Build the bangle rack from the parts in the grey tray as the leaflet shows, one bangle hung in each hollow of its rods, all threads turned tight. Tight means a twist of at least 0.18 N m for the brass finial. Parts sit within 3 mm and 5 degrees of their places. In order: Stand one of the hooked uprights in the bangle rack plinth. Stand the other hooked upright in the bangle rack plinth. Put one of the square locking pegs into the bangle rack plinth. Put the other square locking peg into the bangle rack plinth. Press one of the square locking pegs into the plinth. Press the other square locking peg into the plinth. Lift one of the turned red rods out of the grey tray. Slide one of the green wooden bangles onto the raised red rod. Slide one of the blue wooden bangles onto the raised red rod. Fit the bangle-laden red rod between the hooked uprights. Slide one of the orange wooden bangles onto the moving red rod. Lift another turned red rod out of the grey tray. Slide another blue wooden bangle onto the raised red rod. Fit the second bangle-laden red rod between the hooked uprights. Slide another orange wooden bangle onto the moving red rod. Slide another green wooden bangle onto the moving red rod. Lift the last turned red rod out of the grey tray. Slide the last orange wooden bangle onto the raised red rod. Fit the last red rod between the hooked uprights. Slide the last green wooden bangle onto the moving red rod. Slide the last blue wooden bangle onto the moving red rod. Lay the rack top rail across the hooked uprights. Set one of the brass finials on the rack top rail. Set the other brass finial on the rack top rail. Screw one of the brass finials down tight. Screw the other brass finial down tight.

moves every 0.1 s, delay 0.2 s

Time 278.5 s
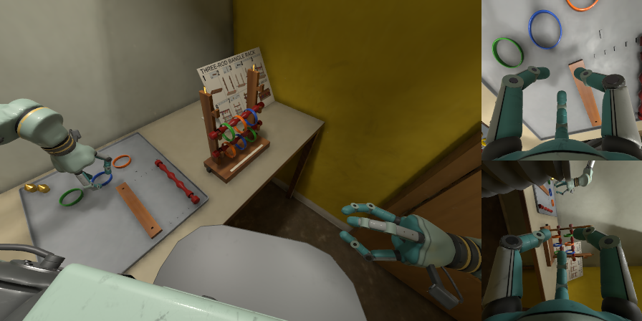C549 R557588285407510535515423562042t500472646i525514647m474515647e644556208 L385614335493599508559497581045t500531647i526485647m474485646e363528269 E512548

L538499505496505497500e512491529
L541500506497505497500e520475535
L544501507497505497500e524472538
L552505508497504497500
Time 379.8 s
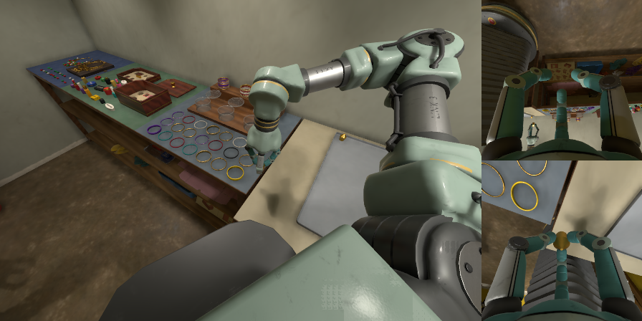C548 R515602338501600501575500434022t500481646i516509646m483510646e585530340 L343612214521591536402519508037t500526647i523487646m477487647e383566149 E472548

Rm513492493 L499497425485467498500e530496474
Rm514492493 L502490425485467500500e530492475
L504486424485467501500e530488476
L505483424485468501500e530485478
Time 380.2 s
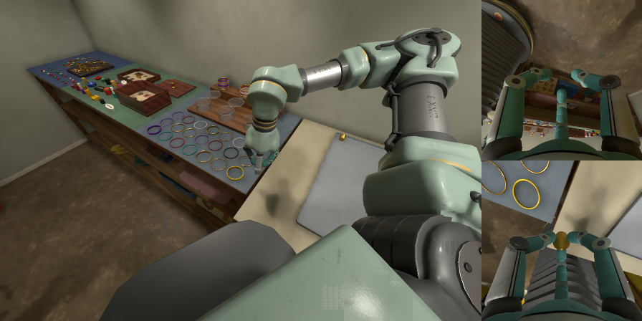C548 R515602337500600501575500434023t500481646i516510646m482510647e584530340 L340615187511596526409520463037t500526647i523487646m477487647e393566139 E472548

L505484426486469501500
L504484429486470501500
L504486439488474501500
L503489453490480501500
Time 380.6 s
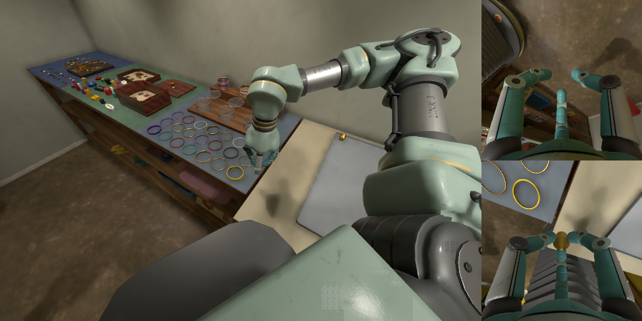C548 R515602338500600501575500434023t500481646i516510646m482510647e584530340 L341610160502599511431510428037t500526647i523487646m477487647e404561131 E472548

L502493470494487501500
hold
L501498495499498500500
Rm515492492
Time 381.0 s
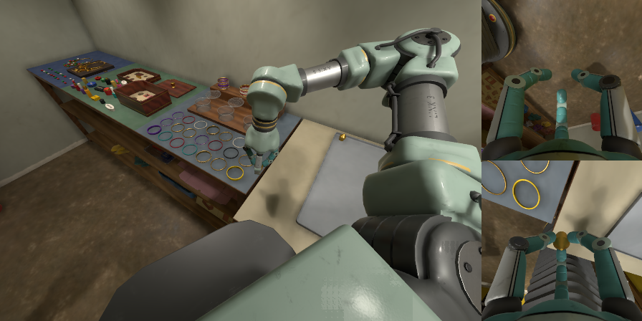C548 R514602338500600500575500434023t500481646i516510646m482510647e584530340 L341606144500600501450500413037t500526647i523487646m477487647e409556127 E472548

hold
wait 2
R502499500
R503499500 L503498501
R503500501 L504498502e500504500
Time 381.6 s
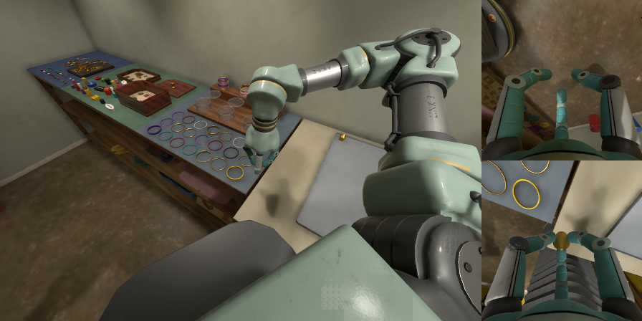C548 R515602338500600500575500434022t500481646i516510646m482510647e584530340 L341606143500600500451500413037t500526647i523487646m477487647e409555127 E472548

hold
hold
Ri488496495m516492492
hold
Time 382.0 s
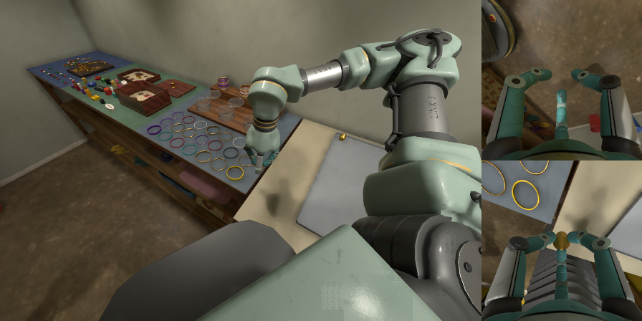C548 R515602338500600500575500434022t500481646i516510646m482510647e584530340 L342606144500600500451500413037t500526647i523487646m477487647e410556127 E472548

hold
B500500498
B499500489
B498500475
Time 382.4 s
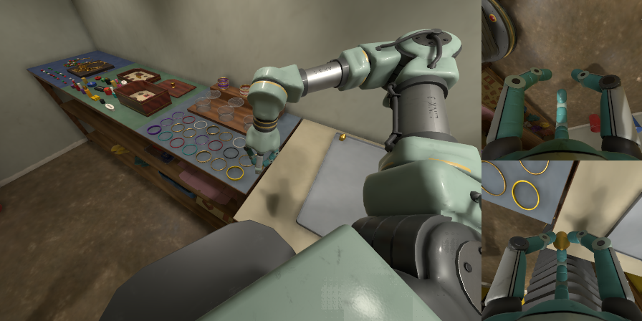C548 R515602338500600500575500434022t500481646i516510646m482510647e584530340 L342606144500600500451500413037t500526647i523487646m477487647e410556127 E472548

B497500460
B497501447
Rt499508496i487496494m517491491 B496501437
Rt499510496i485495493m519491490 B496501430
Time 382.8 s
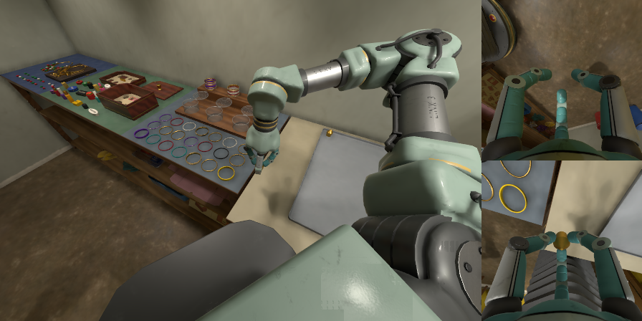C548 R515602338500600500575500434022t500481646i516510646m482510647e582530342 L342606144500600500451500413037t500526647i523487646m477487647e412556126 E472548

Rt499511495i483494492m520490489 B495501427
Rt499510495i484494492 B495501426
Rt499507497i488496495m516492492 B495500429
Rt499507497m515492492 B496500435
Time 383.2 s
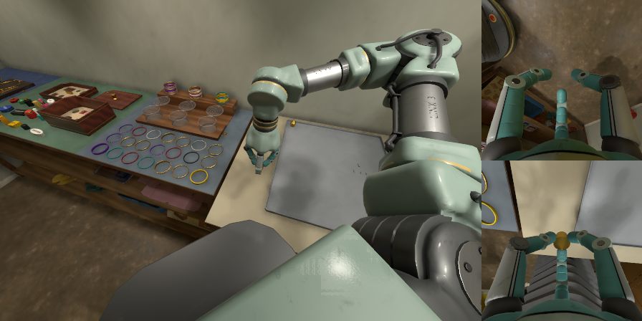C548 R515602338500600500575500434022t500482646i516510646m483510647e581530342 L342606144500600500451500413037t500526647i523487646m477487647e412556125 E472548

Rt499507497m517491491 B496500445
Rt499507497 B497501457
Rt499508497i486495494m518490490 B498501470
Rt499510496i484494492m520489489 B499500485
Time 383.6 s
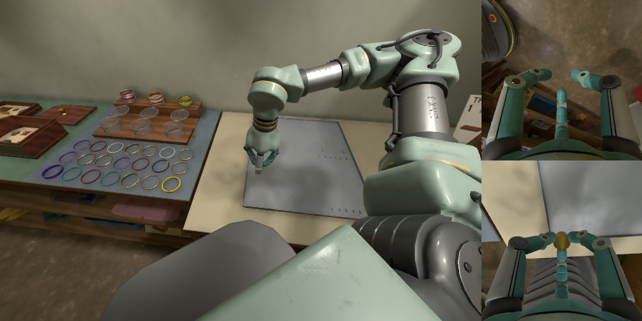C548 R515602338500600500575500434022t500481646i516510647m483510647e582530341 L342606144500600500451500413037t500526647i523487646m477487647e411556126 E472548

Rt499512495i482494491m521489488 B500499491
Rt499511495 B501499485
Rt499511495m520489489 B501499469
R502499500t499511495 B500498455
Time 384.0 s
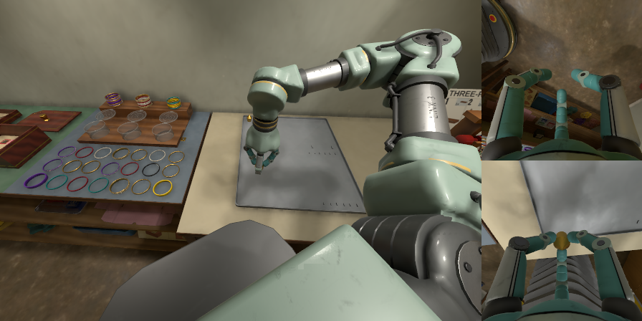C548 R515602338500600501575500434022t500482646i516510646m483510647e584530341 L342607144500600500451500413037t500526647i523487646m477487647e410556127 E472548

B500497443
B501497435
B501497429
B501496426
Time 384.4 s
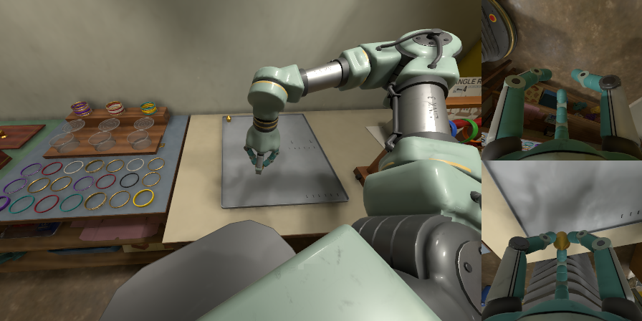C548 R515602338500600501575500434022t500482646i516510646m483510647e581530342 L342606144500600500451500413037t500526647i523487646m477487647e412556125 E472548

B501496426
B501497430
B501497437
B501497447
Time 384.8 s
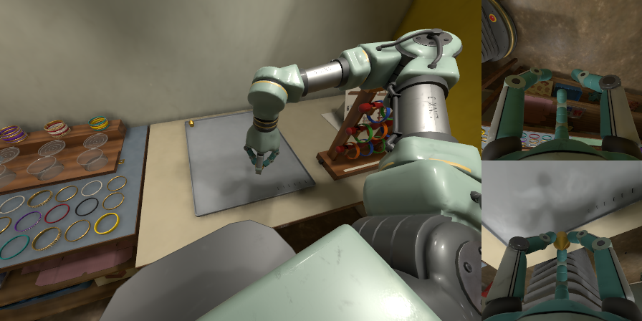C548 R515602338500600500575500434022t500482646i516510646m483510647e581530342 L342606144500600500451500413037t500526647i523487646m477487647e412556125 E472548

Rt499508497i487496494m517491491 B500498459
Rt499506497i489497495m515492492 B500499473
Rt499507497i488497495m517492491 B500499487
Rt499509496i485496493m520490488 B500499491
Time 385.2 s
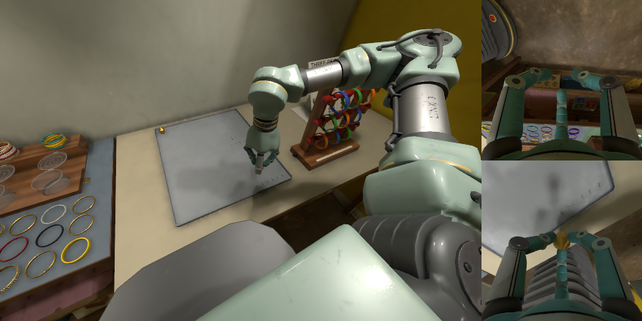C549 R515602338500600500575500434022t500481646i516510646m483510647e583530340 L342606143500600500451500413037t500526647i523487646m477487647e410556126 E472548

Rt499510495i483495492m521489487 B500499481
Rt499511495i483494491m520489488 B500499465
Rt499511495m520490489 B499498451
Rt499511495 B498497441
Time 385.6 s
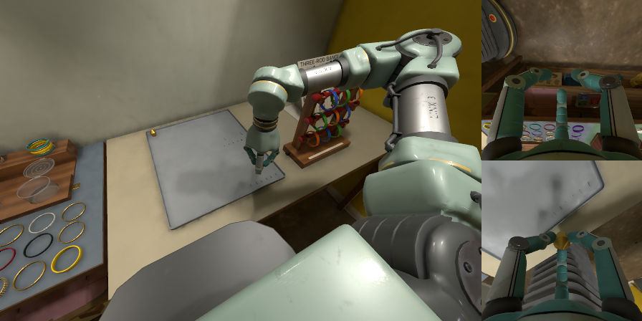C548 R515602338500600501575500434022t500481646i516510646m483510646e583530341 L342607144500600500451500413037t500526647i523487646m477487647e411556126 E472548

Rt499506497i488497495m515492492 B498497432
Rt499506497 B499497427
Rt499506497 B499496426
Rt499508496i487496494m519490489 B499496429
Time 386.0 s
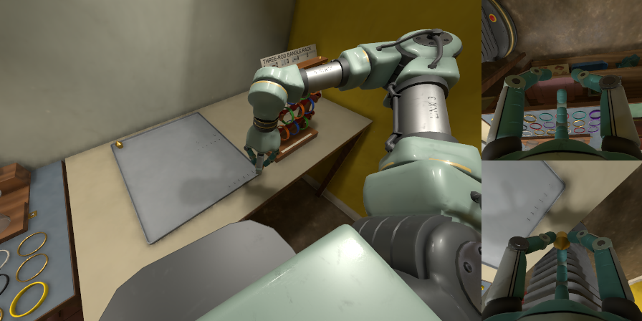C548 R515602338500600500575500434022t500481646i516510646m483510646e581530342 L342606144500600500451500413037t500526647i523487646m477487647e412556125 E472548

Rt499510496i485496493m521489488 B498497434
Rt499511495i483495491m522489487 B498498443
Rt499511495i483495492m520490489 B499498455
Rt499507497i488498495m515493492 B500499470
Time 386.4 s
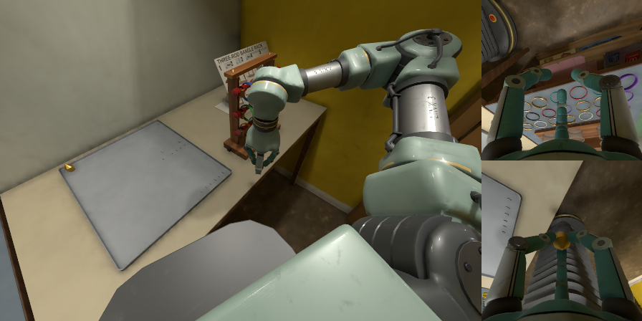C549 R515602338500600500575500434022t500481646i516509646m483510646e582530341 L342606143500600500451500413037t500526647i523487646m477487647e412556125 E472548

Rt499506498m515493493 B500499485
Rt499506498m516492492 B500499491
Rt499507497i488497495m518490490 B500499484
Rt499509496i486496494m520490489 B501499469
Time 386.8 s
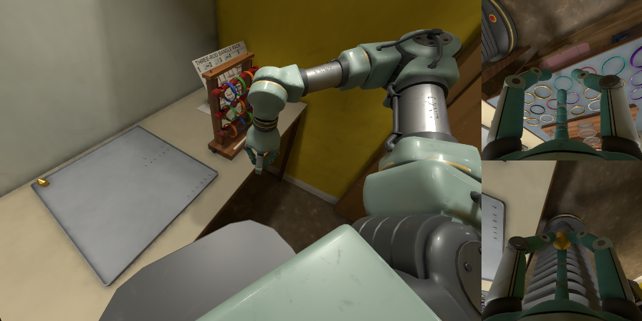C548 R515602338500600500575500434023t500481646i516510646m483510646e584530340 L342606144500600500451500413037t500526647i523487646m477487647e410556127 E472548

Rt499510496i484495493m521489488 B501499454
Rt499511495i483495492 B501498442
Rt499511495m520489489 B501497433
Rt499510495m519490489 B502497428
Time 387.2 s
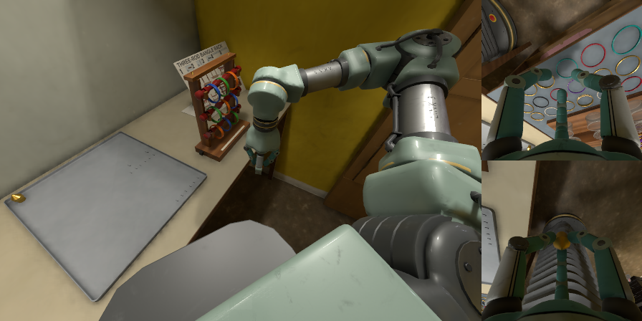C548 R515602338500600501575500434022t500481646i516510646m483510646e582530342 L342606144500600500451500413037t500526647i523487646m477487647e412556125 E472548

Rt499506498i488497496m515492493 B502497427
Rt499506498 B502497429
Rt499506497i488497495m516491491 B501497434
Rt499507497m518490490 B501498442
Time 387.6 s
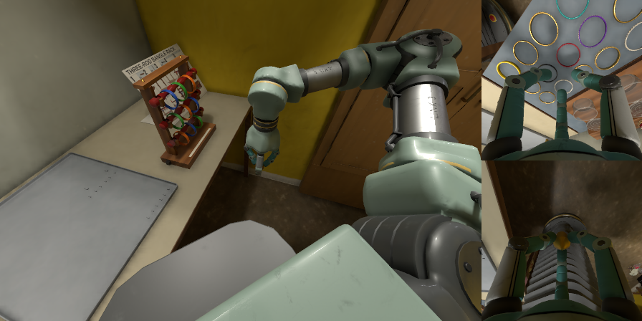C548 R515602338500600500575500434023t500481646i516510647m483510646e581530342 L342606144500600500451500413037t500526647i523487646m477487647e412556124 E472548

Rt499509496i486496493m520490489 B501499454
Rt499509496i485496493 B501499468
Rt499507497i488497495m516492491 B501499483
Rt499506497m516492492 B501501491
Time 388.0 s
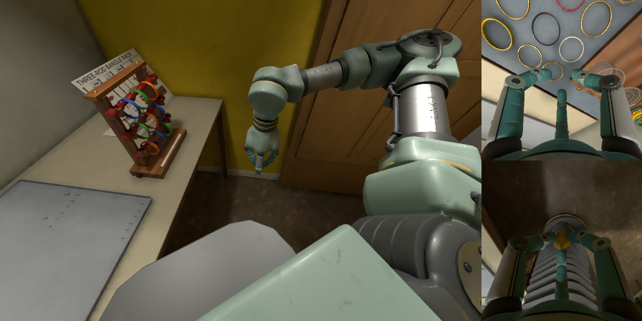C548 R515602338500600500575500434022t500481646i516510646m483510646e583530341 L342606143500600500451500413037t500526647i523487646m477487647e411556126 E472548

Rt499507497 B502504485
Rt499507497m517491491 B504508471
B507512456
B510515444
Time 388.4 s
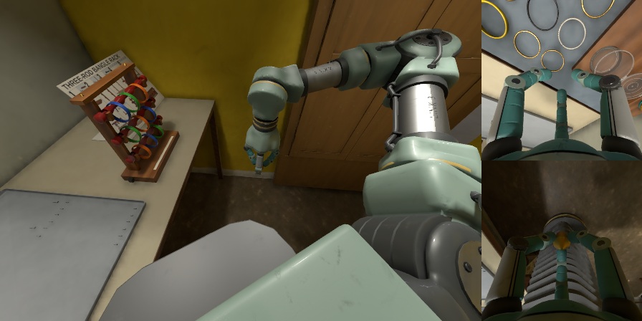C548 R515602338500600501575500434023t500481646i516510647m483510646e583530341 L342606143500600500451500413037t500526647i523487646m477487647e411556126 E472548

B511518434
Rt499507497i487497494m518491490 B512519429
Rt499509496i485496493m520490489 B512519427
Rt499511496i483495492m521489488 B512518428
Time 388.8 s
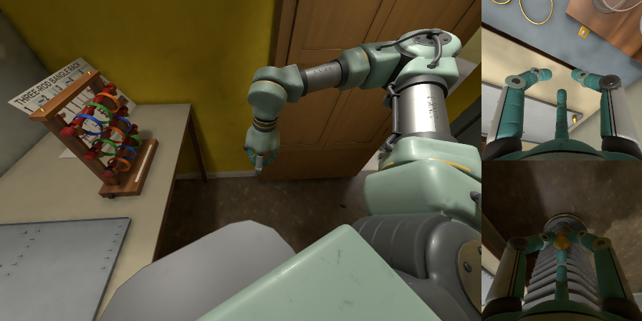C548 R515602338500600500575500434022t500481646i516510647m483510646e582530342 L342606144500600500451500413037t500526647i523487646m477487647e413556125 E472548

Rt499511495 B511518432
Rt499506498i488497495m515493493 B510516441
Rt499508497i486496494m517492492 B508513452
Rt499509496i484495493m519490490 B506509465
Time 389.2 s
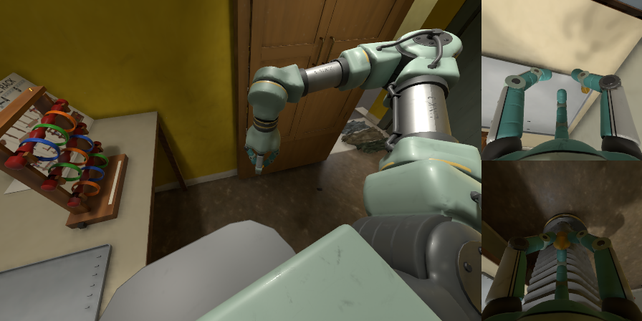C548 R515602338500600500575500434022t500481646i516510646m483510646e583530342 L342606144500600500451500413037t500526647i523487646m477487647e413556125 E472548

Rt499511495i482494491m522488487 B503505480
Rt499511495m522489487
Rt499511495m520490489
Rt499511495
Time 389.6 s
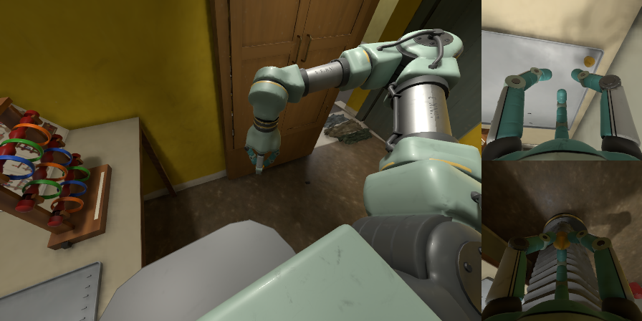C548 R516602338500600500575500434022t500481646i516510646m483510646e585530340 L342606144500600500451500413037t500526647i523487646m477487647e411556127 E472548

hold
hold
E505500
L502498499 E523500
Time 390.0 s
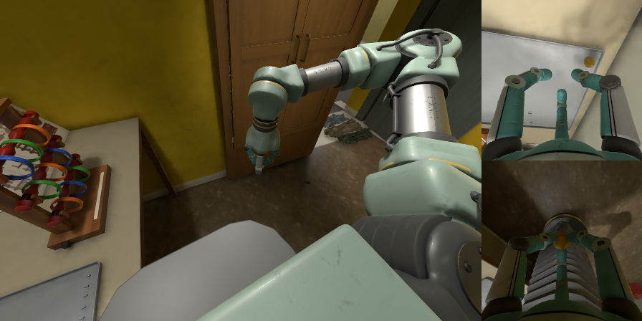C548 R515602338500600501575500434022t500481646i516510646m483510646e584530340 L342606144500600500451500413037t500526647i523487646m477487647e409556127 E472548

E551500
L502498499 E583500
E614500
E638500
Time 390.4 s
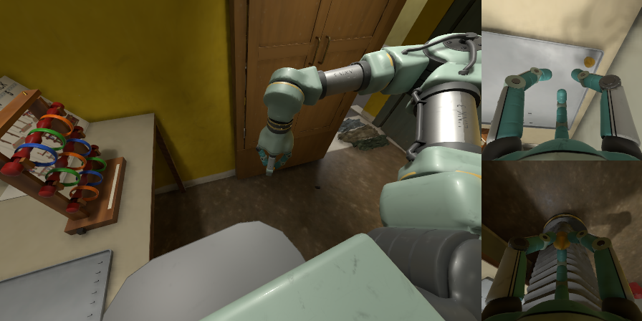C548 R528602335500600500567500426022t500481646i516510646m483510646e597530329 L333606163500600500441500419037t500526647i523487646m477487647e398556139 E479548

E654500
E659500
E655500
E642500
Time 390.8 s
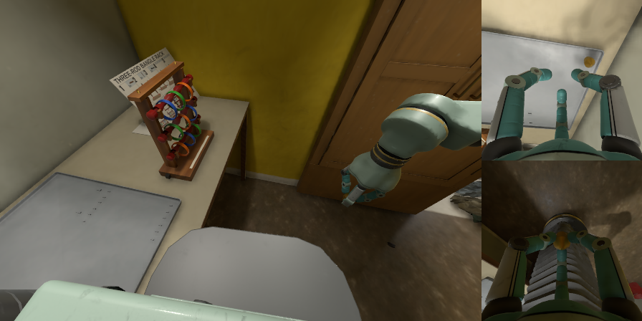C549 R581602303500600500515500401022t500481646i516510646m483510646e635530260 L323606266500600500406500465037t500526647i523487646m477487647e365556209 E512548

E619500
E589500
E554500
Rt499510495i483494491
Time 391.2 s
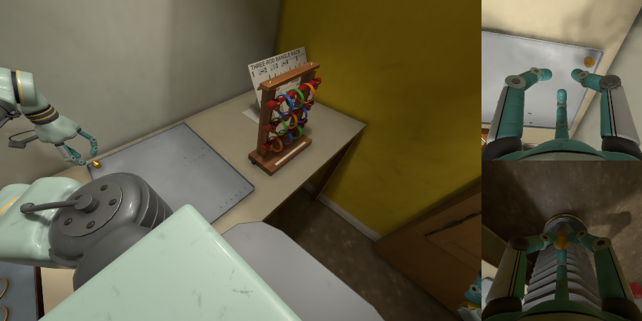C549 R608602246501600500458500409022t500481646i516510646m483510646e629530180 L373606358500600500403500523037t500526647i523487646m477487647e376556288 E546548

hold
hold
hold
hold
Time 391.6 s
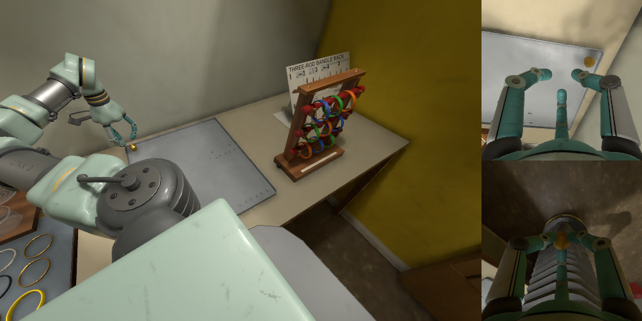C548 R609602231500600500446500416022t500481646i516510646m483510646e621530163 L391606374500600500407500536037t500526647i523487646m477487647e385556304 E554548

Rt499510496i483495492
Rt499510496 L499499499
Rt499510496 L495505505
Rt499510495 L490513513
Rt499510495 L482525526500501500500
Rt499510495 L476534536
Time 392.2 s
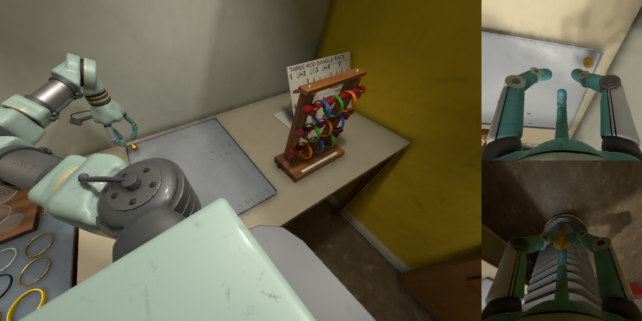C548 R609602231500600500446500416022t500481646i516510646m483510646e621530163 L390607375500600500407500536037t500526647i523487646m477487647e385556305 E554548

Rt499510496 L476534535
Rt499510496 L480526528501501501500
Rt499510496 L488514515
Rt499510495
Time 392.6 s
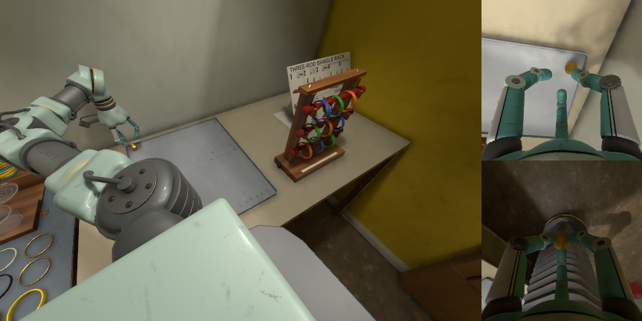C549 R609602231500600500446500416022t500481646i516510646m483510646e621530162 L383619387501600499407501537037t500526647i523487646m477487647e390560316 E554548

Rt499510495
Rt499510495
Rt499510496
Rt499510496 L500500500
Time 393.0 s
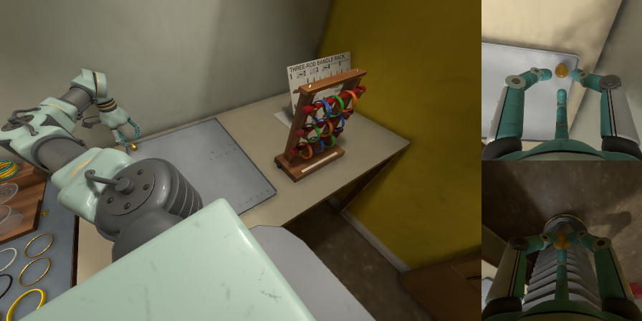C549 R609602231500600500446500416022t500481646i516510646m483510646e621530162 L381622390500600500407500538037t500526647i523487646m477487647e392561320 E554548

Rt499510496 L500504500e502507502
Rt499510496 L500510500
Rt499510495 L500515499
Rt499510495 L500518499
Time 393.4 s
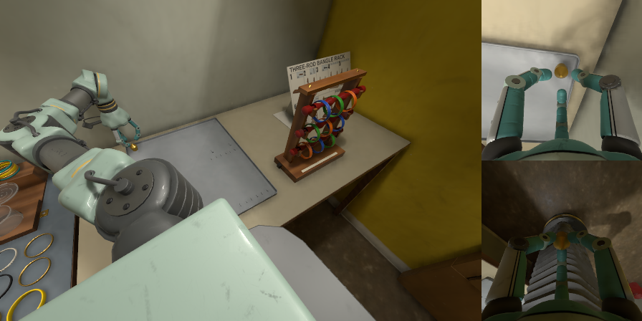C549 R609602231500600500446500416022t500481646i516510646m483510646e621530162 L381623390500600500407500538037t500526647i523487646m477487647e392562320 E554548

Rt499510495 L500516499
Rt499510496 L500513499
Rt499510496 L500507499
Rt499510496
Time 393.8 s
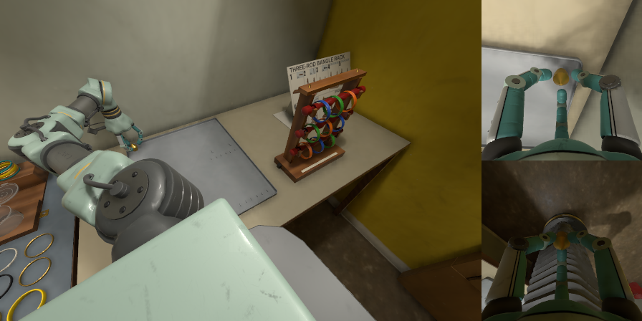C549 R609602231500600500446500416022t500481646i516510646m483510646e621530162 L381629390500600500407500538037t500526647i523487646m477487647e393566321 E554548

Rt499510495
Rt499510495
Rt499510495
Rt499510496 Lt500496500i498502500m503502500
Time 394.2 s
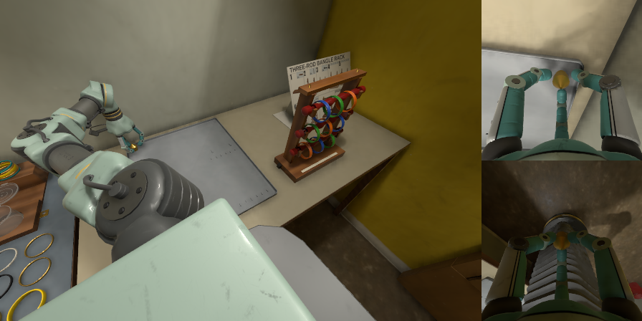C549 R609602231500600500446500416022t500481646i516510646m483510646e621530162 L381631390500600500407500538037t500526647i523487646m477487647e393567321 E554548

Rt499510496 Lt500495500i496502500m504502500
Rt499510496 Lt500495500i496502500m505502500
Rt499510496 Lt500495500i496502500m505503500
Rt499510495 Lt500495500i496502500m505503500
Rt499510495 Lt500499500i501500500m505503500
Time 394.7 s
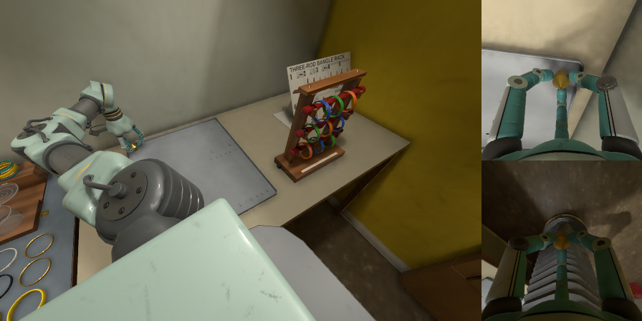C549 R609602231500600500446500416022t500481646i516510646m483510646e621530162 L381631390500600500407500538029t500521647i520488646m481489647e393567321 E554548

Rt499510495 Lt500495498i494504498m506504497
Rt499510496 Lt500490495i487508494m512507493
R500498499t499510496 L500498499t500489495i486508493
R503494501500495500500t499510496 L500493498
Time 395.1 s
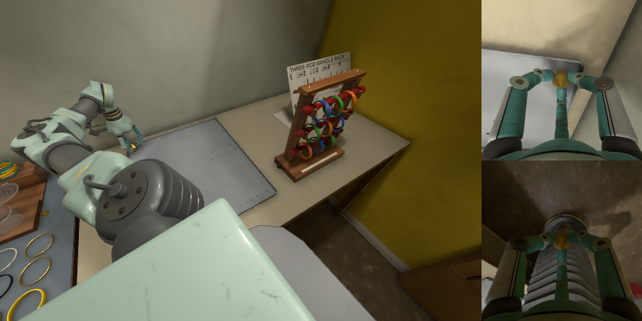C549 R609602231500600500446500416022t500481646i516510646m483510646e621530162 L381631390500600500407500538025t500520647i520489647m484490647e393567321 E554548

R507489504499488499500t499510496 L500486498m511506494
R514479510497476499500t499510495 L502476497500501499500m512506494
R520469516496465499500t499510495 L507468497500503499500
R523460521496456499500t499510495 L520466493500508500500t500488494i485509492m514507492e493485490
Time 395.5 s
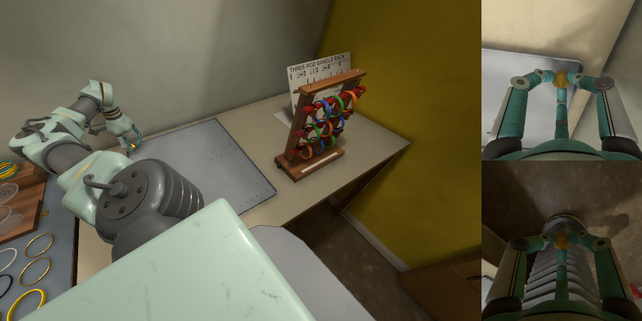C549 R610601231501600500451500413022t500481646i516510646m483510646e621529163 L381629390500600500407500538023t500519646i518489646m484491646e393566320 E554548

R523455524496451500500t499510496 L534470487500514500500t500487494i484510491m516508491e491489485
R519451526496448501500t499510496 L551476480500520500500i483511491e491495484
R516448527496447501500t499510496 L563481476500525500500t500487494i483511490
R511446528497447502500t499510496 L570484474500528500500
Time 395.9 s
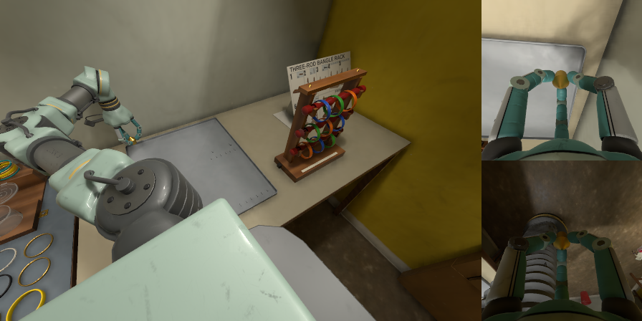C549 R617588238503600495497496400022t500481646i516510646m483510646e619519171 L387618388500600500411500545022t500518646i518489646m484491646e390560317 E554548

R507445528497447503500t499510495 L572486474500528499500
R502443528498447504500t499510495 L572486473499528499500e502496505
R497443528500447504500t499510495 L573486473499529499500e506498513
R493442527501447504500t499510496 L573486474500529499500
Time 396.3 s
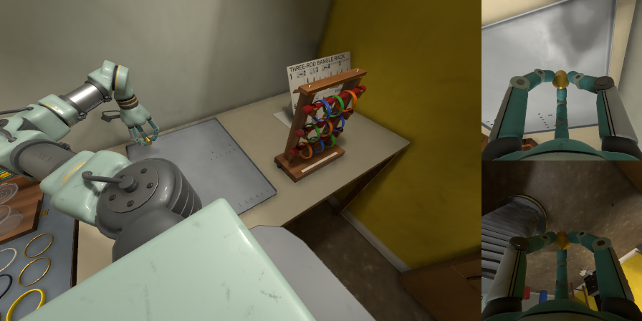C549 R622570249504600493558492419022t500481646i516510646m483510646e615507182 L410612380499600501430499571022t500518646i518490646m484491646e388558313 E554548

R489442526502448504500t499510496 L573486474500529499500
R486444525502450503500t499510496 L573486474500529499500
R485448523503453503500t499510495 L572486474499529500500e522496539
R487459518503462502500t499510495 L570486474499528500500
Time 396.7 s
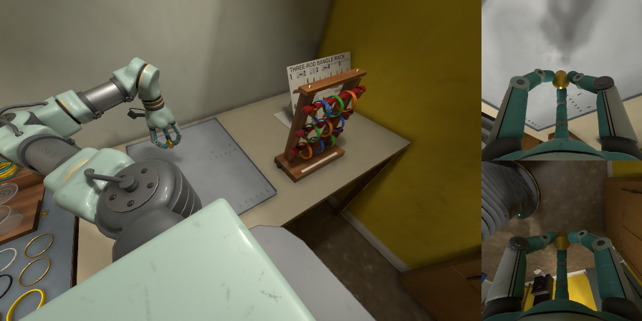C549 R620550259503600495595496470022t500481646i516510646m483510646e608496192 L436608371500600501459499591022t500518646i518490646m484491646e390557317 E554548

R490470512502472502500t499510495 L566486476500526499500
R494483505501484501500t499510496 L553489480500521499500
Rt499510496 L538492485500515499500
R499498498t499510496 L521495491
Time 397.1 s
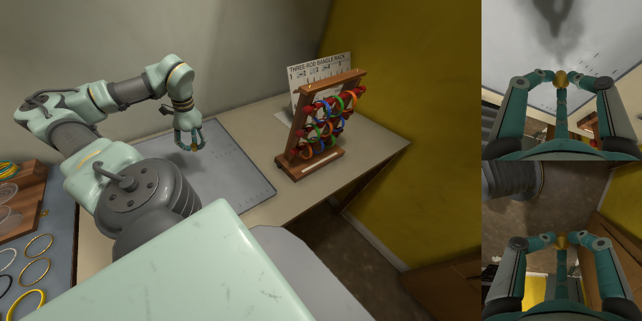C549 R616534267501600499598499519022t500481646i516510646m483510646e601489199 L462604362499600500493500600022t500518646i518490646m484491646e399555331 E554548

Rt499510496
Rt499510495
Rt499510495
Rt499510495
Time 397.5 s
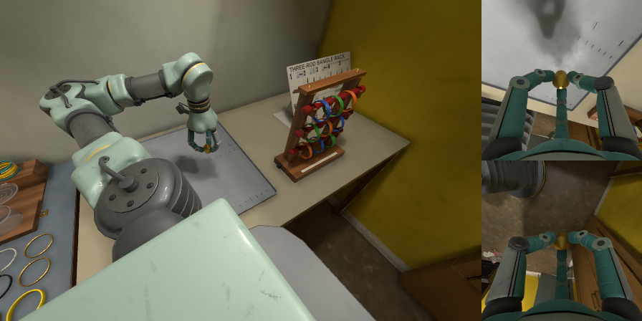C549 R615532267500600500597500525022t500481646i516510646m483510646e600488200 L472602358500600500506500600022t500518646i518490646m484491646e405554339 E554548

Rt499510496 L500498499500501500500
Rt499510496
Rt499510496
R500499498t499510496
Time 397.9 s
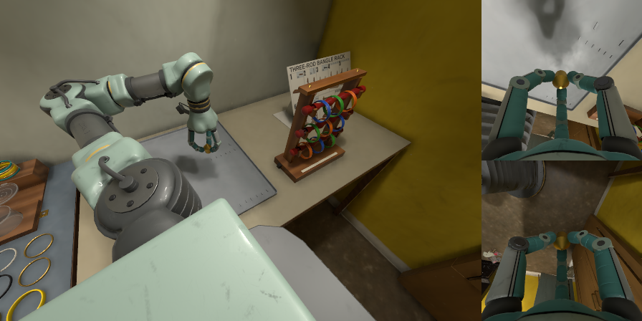C549 R615532267500600500597500525022t500481646i516510646m483510646e600488200 L472602358500600500506500600022t500518646i518490646m484491646e405554338 E554548

Rt499510495
Rt499510495
R500499498t499510495
Rt499510496
Rt499510496
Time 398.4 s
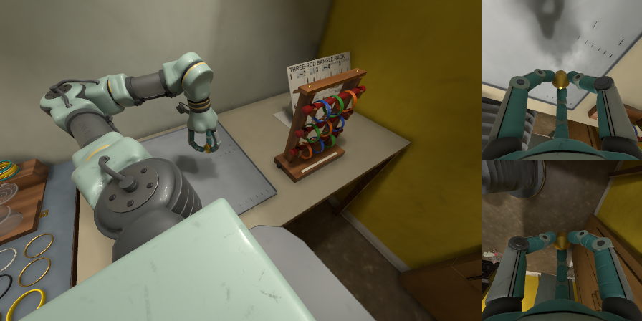C549 R615532267500600500597500525022t500481646i516510646m483510646e600488200 L472602358500600500507500600022t500518646i518490646m484491646e405554339 E554548

Rt499510496 B502498504
Rt499510496 B508491516
Rt499510495 B517480534
Rt499510495 B525471550
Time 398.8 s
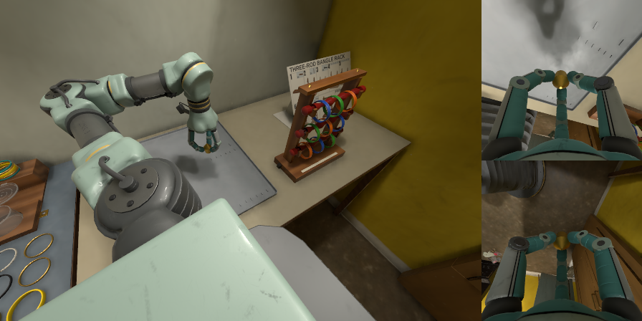C549 R615532267500600500597500525022t500481646i516510646m483510646e601488200 L472602358500600500507500600022t500518646i518490646m484491646e405554339 E554548

Rt499510495 B531467559
Rt499510496 B532466561
Rt499510496 L499499500 B529469555
R494497502500500500500t499510496 B522476543
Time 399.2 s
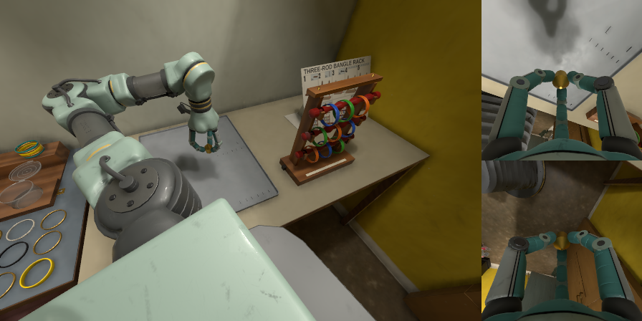C549 R616533267500600500597500525022t500481646i516510646m483510646e602489200 L473602358500600500507500600022t500518646i518490646m484491646e406554340 E554548

Rt499510496 B513486526
R493496499t499510495 B506494513
Rt499510495 B507494517
Rt499510495 B515488533
